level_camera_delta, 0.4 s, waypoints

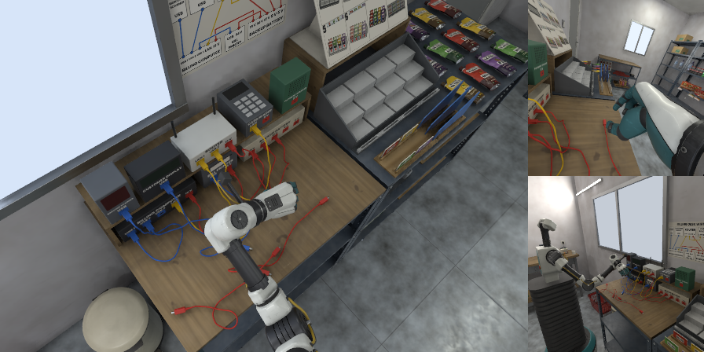R 97 923 496, 25 81 54, 87 -43 24, 13, tips 15 27 124, 15 67 126, 6 43 74, -10 40 66, -21 39 60. Base. Camera 1967, 4 86 51, 100 -5 0

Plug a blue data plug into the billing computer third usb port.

R503501501500500500501t500500500i500500500m500500499r500500500l500500500 B511519478
